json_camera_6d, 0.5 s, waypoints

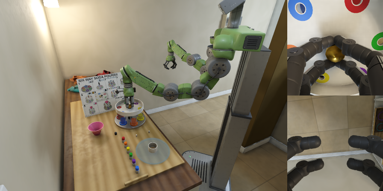R 280 -283 1676, 1 89 46, -95 16 -28, 34, tips 19 -25 130, 18 25 130, -18 24 130, -18 -25 130. L -101 72 1124, 2 89 46, -24 -45 86, 0, tips 20 4 146, 18 -8 146, -18 -5 146, -18 6 146. Base. Camera 719, -1 -89 -46
{"right": {"position": [0.280, -0.283, 1.676], "rotation": [0.325, 0.435, -0.840, -0.946, 0.160, -0.283], "gripper": 0.034, "thumb": [0.019, -0.025, 0.130], "index": [0.018, 0.025, 0.130], "middle": [-0.018, 0.024, 0.130], "ring": [-0.018, -0.025, 0.130]}, "left": {"position": [-0.101, 0.072, 1.124], "rotation": [-0.970, 0.128, -0.206, -0.241, -0.446, 0.862], "gripper": 0.000, "thumb": [0.020, 0.004, 0.146], "index": [0.018, -0.008, 0.146], "middle": [-0.018, -0.005, 0.146], "ring": [-0.018, 0.006, 0.146]}, "base": [0.000, 0.000, 0.000]}

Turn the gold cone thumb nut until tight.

{"right": {"position": [0.280, -0.283, 1.677], "rotation": [0.325, 0.436, -0.839, -0.946, 0.160, -0.283], "gripper": 0.034, "thumb": [0.019, -0.026, 0.130], "index": [0.018, 0.026, 0.131], "middle": [-0.018, 0.025, 0.130], "ring": [-0.018, -0.025, 0.131]}, "left": {"position": [-0.101, 0.065, 1.122], "rotation": [-0.796, 0.292, -0.530, -0.605, -0.363, 0.709], "gripper": 0.024, "thumb": [0.019, 0.021, 0.147], "index": [0.018, -0.021, 0.147], "middle": [-0.018, -0.021, 0.147], "ring": [-0.018, 0.021, 0.147]}, "base": [0.000, 0.000, 0.000]}
